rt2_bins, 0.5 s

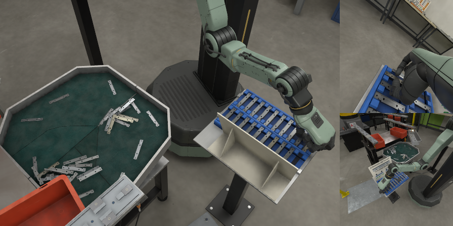R -22 655 87, -3 2 -100, -31 95 3, 4, tips 22 40 127, 25 72 131, 8 53 77, -13 50 68. Base. Camera 620 923 1010, -26 -52 -81, -89 45 -1

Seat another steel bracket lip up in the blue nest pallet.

0 128 127 137 128 128 128 233 128 126 129 128 129 128 128 128 128 128 128 128 128 128 128
